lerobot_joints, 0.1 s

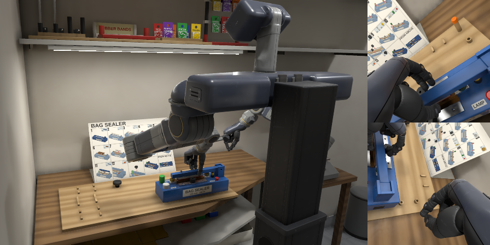R joints 73 58 -74 99 76 -75 -28, 473 -267 180, 0 0 -100, 70 71 0, 0, tips 11 47 121, 22 53 125, 6 44 67, -10 42 59, -21 41 53. L joints 8 61 -91 96 24 -88 84, 446 -58 114, 0 0 -100, -100 7 0, 32, tips 15 -23 125, 24 -70 126, 6 -70 125, -10 -40 66, -22 -39 59. Torso joints 648. Base. Camera -609 642 657, 83 -49 -25, -50 -86 3
{"right_j1.pos": 72.8, "right_j2.pos": 57.8, "right_j3.pos": -74.2, "right_j4.pos": 99.5, "right_j5.pos": 76.3, "right_j6.pos": -75.2, "right_j7.pos": -28.1, "right_grip.pos": 0, "right_thumb_x.pos": 10.8, "right_thumb_y.pos": 46.7, "right_thumb_z.pos": 121.0, "right_index_x.pos": 21.8, "right_index_y.pos": 52.9, "right_index_z.pos": 125.1, "right_middle_x.pos": 6.1, "right_middle_y.pos": 43.9, "right_middle_z.pos": 66.7, "right_ring_x.pos": -9.9, "right_ring_y.pos": 41.8, "right_ring_z.pos": 59.1, "right_little_x.pos": -21.5, "right_little_y.pos": 40.7, "right_little_z.pos": 53.4, "left_j1.pos": 7.8, "left_j2.pos": 61.2, "left_j3.pos": -91.3, "left_j4.pos": 95.9, "left_j5.pos": 24.5, "left_j6.pos": -87.7, "left_j7.pos": 83.9, "left_grip.pos": 33, "left_thumb_x.pos": 14.5, "left_thumb_y.pos": -23.0, "left_thumb_z.pos": 124.6, "left_index_x.pos": 23.8, "left_index_y.pos": -70.0, "left_index_z.pos": 125.5, "left_middle_x.pos": 6.5, "left_middle_y.pos": -69.8, "left_middle_z.pos": 125.1, "left_ring_x.pos": -9.7, "left_ring_y.pos": -40.4, "left_ring_z.pos": 66.1, "left_little_x.pos": -21.7, "left_little_y.pos": -39.5, "left_little_z.pos": 59.4, "t1.pos": 647.8, "forward.pos": 0.0, "left.pos": 0.0, "turn_left.pos": 0.0}

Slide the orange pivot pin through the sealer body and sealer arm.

{"right_j1.pos": 72.8, "right_j2.pos": 57.8, "right_j3.pos": -74.2, "right_j4.pos": 99.5, "right_j5.pos": 76.3, "right_j6.pos": -75.2, "right_j7.pos": -28.1, "right_grip.pos": 0, "right_thumb_x.pos": 14.8, "right_thumb_y.pos": 68.7, "right_thumb_z.pos": 111.0, "right_index_x.pos": 23.8, "right_index_y.pos": 30.9, "right_index_z.pos": 113.1, "right_middle_x.pos": 6.1, "right_middle_y.pos": 44.9, "right_middle_z.pos": 64.7, "right_ring_x.pos": -9.9, "right_ring_y.pos": 42.8, "right_ring_z.pos": 58.1, "right_little_x.pos": -21.5, "right_little_y.pos": 40.7, "right_little_z.pos": 52.4, "left_j1.pos": 7.7, "left_j2.pos": 61.8, "left_j3.pos": -90.4, "left_j4.pos": 96.6, "left_j5.pos": 25.1, "left_j6.pos": -88.7, "left_j7.pos": 83.6, "left_grip.pos": 33, "left_thumb_x.pos": 14.6, "left_thumb_y.pos": -22.4, "left_thumb_z.pos": 124.6, "left_index_x.pos": 23.8, "left_index_y.pos": -70.2, "left_index_z.pos": 125.5, "left_middle_x.pos": 6.4, "left_middle_y.pos": -69.8, "left_middle_z.pos": 125.1, "left_ring_x.pos": -9.7, "left_ring_y.pos": -40.5, "left_ring_z.pos": 65.8, "left_little_x.pos": -20.8, "left_little_y.pos": -38.7, "left_little_z.pos": 59.8, "t1.pos": 647.8, "forward.pos": -0.1, "left.pos": -0.1, "turn_left.pos": 0.0}
